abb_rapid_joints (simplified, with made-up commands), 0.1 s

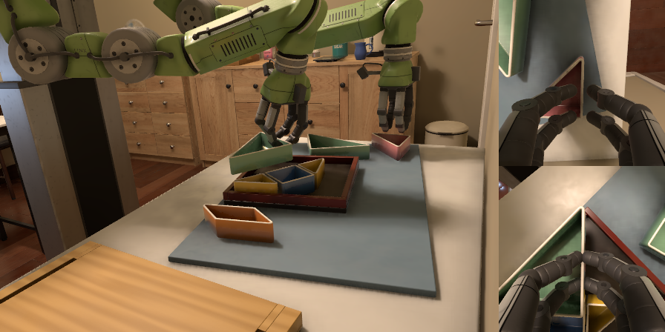R joints -24 18 55 32 121 162 80, 495 42 93, -28 10 -95, 53 84 -7, 0, tips 18 -5 145, 18 8 145, -18 7 145, -18 -6 146. L joints 10 48 17 34 138 122 34, 675 297 67, 0 0 -100, 8 100 0, 11, tips 19 13 147, 18 -14 147, -18 -14 147, -18 14 147. Torso joints 635. Base. Camera 858 -658 318, -50 80 -33, 86 50 -9
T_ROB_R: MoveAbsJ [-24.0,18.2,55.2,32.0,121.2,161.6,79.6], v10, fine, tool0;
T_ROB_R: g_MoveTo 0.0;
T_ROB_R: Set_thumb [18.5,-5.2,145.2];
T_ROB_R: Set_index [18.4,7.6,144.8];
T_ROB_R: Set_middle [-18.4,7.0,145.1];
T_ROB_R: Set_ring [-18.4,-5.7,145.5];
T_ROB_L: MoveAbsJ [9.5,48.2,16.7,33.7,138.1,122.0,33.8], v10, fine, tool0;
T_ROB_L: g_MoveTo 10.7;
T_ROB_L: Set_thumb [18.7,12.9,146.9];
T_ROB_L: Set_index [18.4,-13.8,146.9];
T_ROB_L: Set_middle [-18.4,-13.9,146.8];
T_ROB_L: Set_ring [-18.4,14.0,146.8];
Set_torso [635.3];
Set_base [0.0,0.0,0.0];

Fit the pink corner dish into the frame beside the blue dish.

T_ROB_R: MoveAbsJ [-23.9,18.2,54.3,30.9,126.7,155.1,85.0], v100, fine, tool0;
T_ROB_R: Set_thumb [18.4,25.7,123.3];
T_ROB_R: Set_index [18.4,-34.4,111.8];
T_ROB_R: Set_middle [-18.4,-35.1,110.2];
T_ROB_R: Set_ring [-18.4,37.2,108.7];
T_ROB_L: MoveAbsJ [9.3,48.0,15.5,32.9,139.5,118.6,35.9], v150, fine, tool0;
T_ROB_L: g_MoveTo 0.7;
T_ROB_L: Set_thumb [18.7,6.9,146.9];
T_ROB_L: Set_index [18.4,-7.8,146.9];
T_ROB_L: Set_middle [-18.4,-8.9,146.8];
T_ROB_L: Set_ring [-18.4,9.1,146.8];
